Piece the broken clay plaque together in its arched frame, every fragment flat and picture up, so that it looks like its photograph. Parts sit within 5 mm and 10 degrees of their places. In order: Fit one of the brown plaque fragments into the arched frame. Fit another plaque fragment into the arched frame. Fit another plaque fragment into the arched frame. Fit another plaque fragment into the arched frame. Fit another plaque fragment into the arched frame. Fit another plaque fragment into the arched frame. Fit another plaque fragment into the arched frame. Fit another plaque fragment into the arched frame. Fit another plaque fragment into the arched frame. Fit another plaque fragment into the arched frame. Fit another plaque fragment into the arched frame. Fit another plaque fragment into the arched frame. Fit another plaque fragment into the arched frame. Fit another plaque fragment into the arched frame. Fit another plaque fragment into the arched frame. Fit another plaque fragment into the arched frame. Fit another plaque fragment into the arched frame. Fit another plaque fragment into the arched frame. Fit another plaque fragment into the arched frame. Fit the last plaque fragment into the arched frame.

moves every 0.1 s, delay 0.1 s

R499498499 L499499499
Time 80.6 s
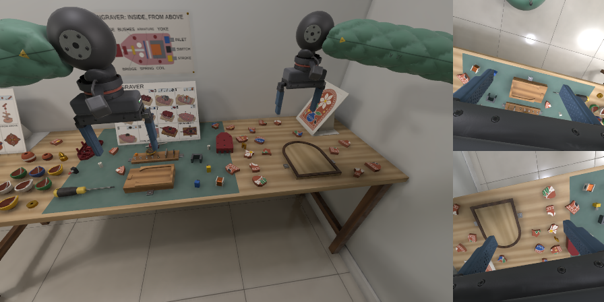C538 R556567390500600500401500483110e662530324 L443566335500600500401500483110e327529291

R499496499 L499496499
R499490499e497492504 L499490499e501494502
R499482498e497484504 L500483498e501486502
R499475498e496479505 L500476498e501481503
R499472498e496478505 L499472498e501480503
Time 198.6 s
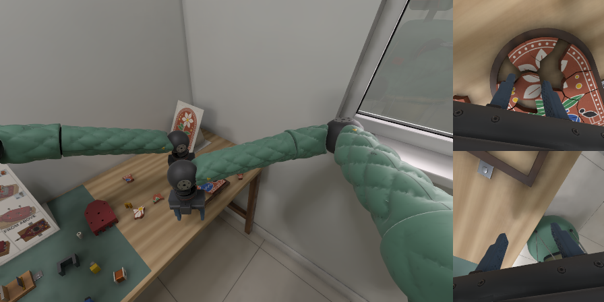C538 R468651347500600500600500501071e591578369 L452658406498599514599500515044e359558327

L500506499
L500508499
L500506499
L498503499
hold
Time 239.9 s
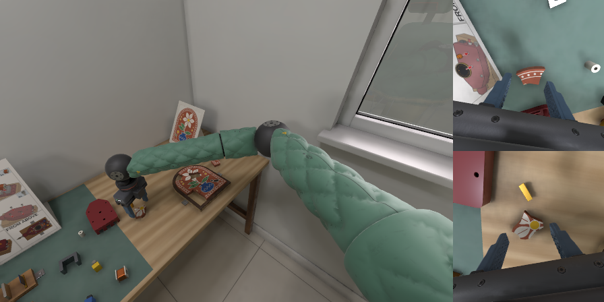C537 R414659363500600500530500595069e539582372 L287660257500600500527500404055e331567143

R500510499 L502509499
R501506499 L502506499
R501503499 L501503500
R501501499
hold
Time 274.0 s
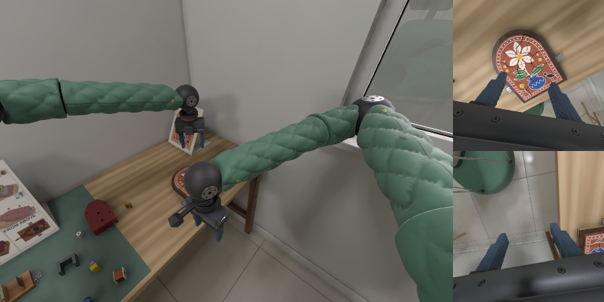C538 R487633325500600500420500560070e602561368 L464619411500600500600500504070e368538333

hold
hold
hold
hold
hold
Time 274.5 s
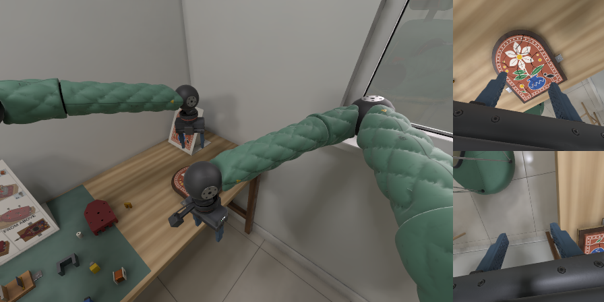C538 R487633324500600500420500560070e602561368 L464619411500600500600500504070e368538333

hold
hold
hold
hold
hold
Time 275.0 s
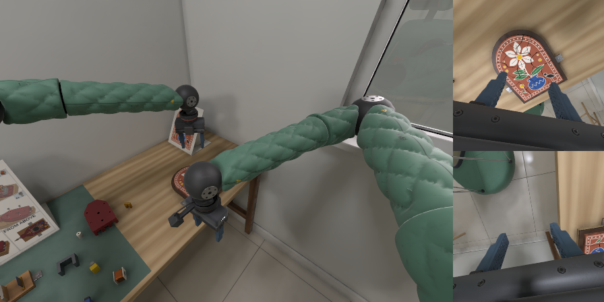C538 R487633325500600500420500560070e602561368 L464619411500600500600500504070e368538333

done
